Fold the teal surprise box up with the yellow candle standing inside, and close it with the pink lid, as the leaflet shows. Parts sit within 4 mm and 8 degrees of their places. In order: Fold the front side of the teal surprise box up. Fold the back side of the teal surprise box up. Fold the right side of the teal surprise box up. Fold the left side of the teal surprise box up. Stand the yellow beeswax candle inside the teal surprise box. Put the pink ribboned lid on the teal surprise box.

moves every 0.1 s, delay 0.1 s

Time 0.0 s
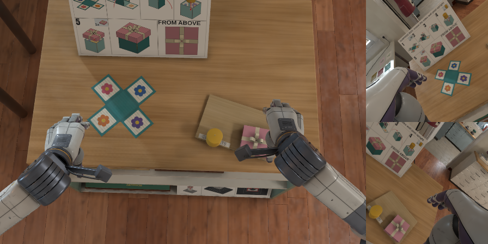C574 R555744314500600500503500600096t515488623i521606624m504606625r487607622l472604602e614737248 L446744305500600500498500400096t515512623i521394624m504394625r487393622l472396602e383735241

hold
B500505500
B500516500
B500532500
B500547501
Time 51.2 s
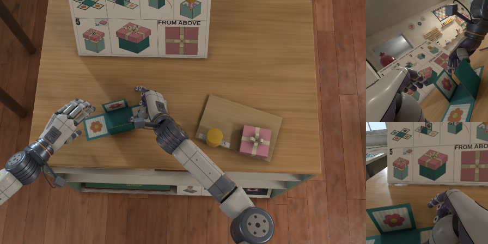C574 R467821358435573519516489598056t518498625i515595626m506544574r490540566l479539560e550793262 L431810340539574554453567443082t515502624i521404626m504404626r487404621l472404606e344784241

R497514500t494500500 L502514502
Rt490500499 L502509502
Rt488500499 L504505502
Rt487500499 L505504503t500501500
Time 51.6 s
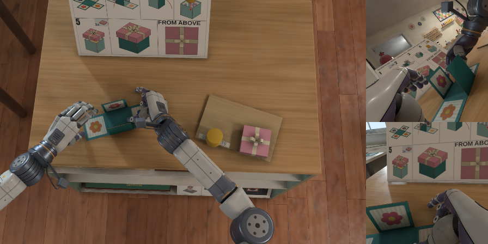C574 R467822357434573517516491598056t523499625i515595626m506544574r490540566l479539560e550794262 L432814340540574554453567443081t515501624i521404626m504404626r487404621l472404606e345789242

Rt486500499 L506504504
Rt485500499 L506502504t501502500
Rt484500499 L506501503
Rt483499499 L505499503500500500500
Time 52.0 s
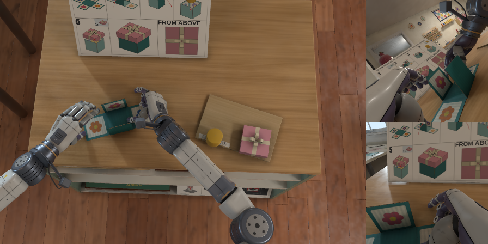C574 R467822357434573517516491598055t521499624i515595626m506544574r490540566l479539560e549794262 L434814341540574554453567443082t513502624i521404626m504404626r487404621l472404606e346789243

Rt483499499 L504497502t504499501
Rt482500499 L504494502
Rt481500498 L503491502t505496501
Rt481500498 L504488502
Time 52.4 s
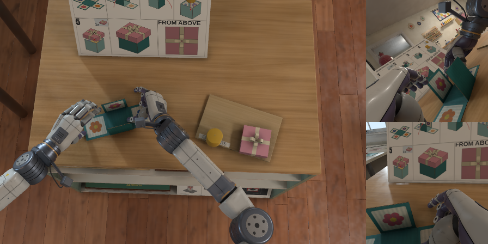C574 R467822357434573517516491598056t519499625i515595626m506544574r490540566l479539560e549793262 L435813341539574554453567443086t512506624i521404626m504404626r487404621l472404606e347788243

Rt480499498 L505486502t506494501
L508486503t506493502
Rt480499497 L509486503t507492502
L511487504
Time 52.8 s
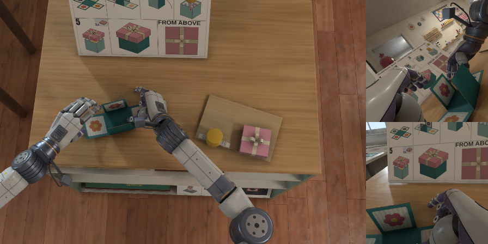C574 R466821357433573517516491598055t517499625i515595626m506544574r490540566l479539560e549793263 L436808341539574554453567443086t512506624i521404626m504404626r487404621l472404606e347785244

Rt480498496 L510488503t508491501
L504491502t509491501
Rt479498497 L494496499t509491501
Rt479498497 L485509496501501497500
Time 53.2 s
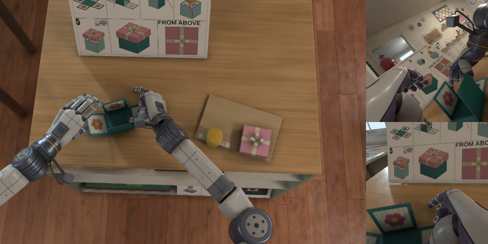C574 R466821357433573517516491598055t517499624i515595626m506544574r490540566l479539560e549793263 L438802342539574554452567443082t514501624i521404626m504404626r487404621l472404606e348781246

L480521493501501496500
Rt478498496 L482530493501501495500t496504500
L489529495501501496500t494506500
L496520498t495505499
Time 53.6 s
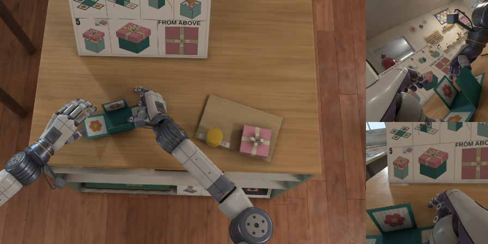C574 R466821357433572517516492598056t517499625i515595626m506544574r490540566l479539560e549793263 L432807339543572555455569444077t520497625i521404626m504404626r487404621l472404606e344786241

Rt478498496 L498509501501501499500
hold
L500502502500500500500
Rt478498496
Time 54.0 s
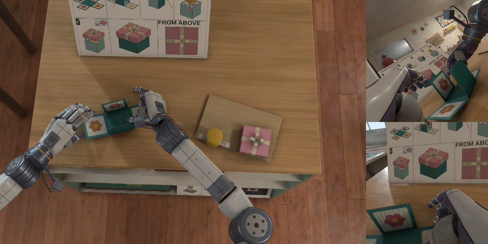C574 R466821357433572517516492598056t516499624i515595626m506544574r490540566l479539560e549793263 L431812338545570555455571446082t516501624i521404626m504404626r487404621l472404606e343791239

hold
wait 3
L501502503
Rt478497496 L501503503
hold
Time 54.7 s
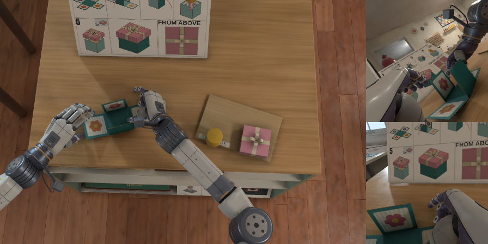C574 R466821357433572517516492598056t516499624i515595626m506544574r490540566l479539560e549793263 L431812339545570555455571445082t516502624i521404626m504404626r487404621l472404606e343791239

Rt479497496
hold
hold
L506504502
L513505503
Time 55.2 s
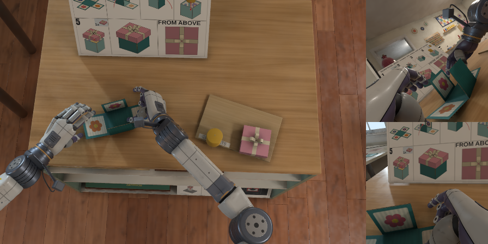C574 R466821357433572517516492598056t516498624i515595626m506544574r490540566l479539560e549793263 L431813339545570555455571445082t516502624i521404626m504404626r487404621l472404606e344791239

Rt479498497 L517502505499502499500
L515494507498504497500
Rt479499497 L514484511498506494500
Rt478499496 L514478515498508491500
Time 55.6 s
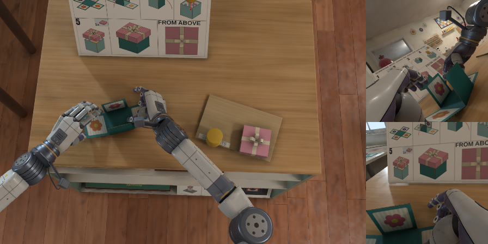C574 R466821358433572517516492598056t516499625i515595626m506544574r490540566l479539560e549793263 L437812340548570553455571446082t515502624i521404626m504404626r487404621l472404606e346791242

L515477519498509490500
Rt479498496 L517479520497509491500
L521485521498508492500
L524491522498506494500
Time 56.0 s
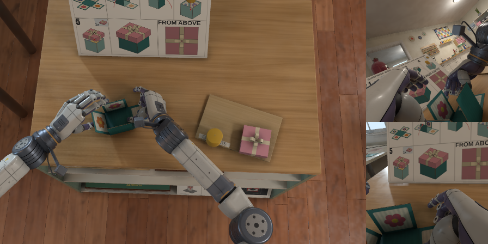C574 R466821357433572517516492598056t516499624i515595626m506544574r490540566l479539560e549793263 L443803346562565545458575449083t515502624i521404626m504404626r487404621l472404606e352777250

L527499521499504496500t499500501
L528504519
L528511515
Rt480497497 L525515511t500499500
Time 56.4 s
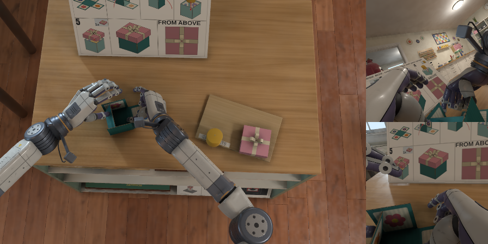C574 R466821357433572517516492598056t516499624i515595626m506544574r490540566l479539560e549793263 L453802353567562541459577450083t515503625i521404626m504404626r487404621l472404606e363774258

L520517508t500498500
L515516506
Rt480497496 L509513504
L505510503t500501500
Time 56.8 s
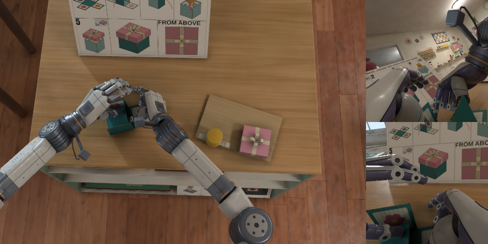C574 R466821358433572517516492598056t516499625i515595626m506544574r490540566l479539560e549793263 L461807355567562541459577450081t515501625i521404626m504404626r487404621l472404606e370779262

L502506502
hold
Rt481497497
Lt501501499
hold
Rt481498497
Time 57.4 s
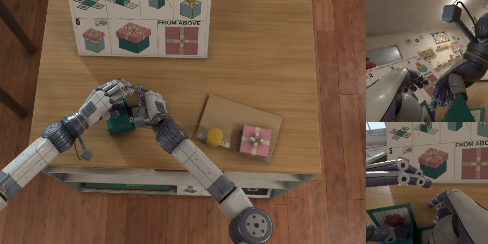C574 R466821358433572517516491598056t516498624i515595626m506544574r490540566l479539560e549793263 L461808356567562541459577450082t514501625i521404626m504404626r487404621l472404606e371781262

hold
hold
hold
Lt501501500
hold
Rt481497497
Lt501501500
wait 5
Rt482496496
hold
hold
Rt481497497
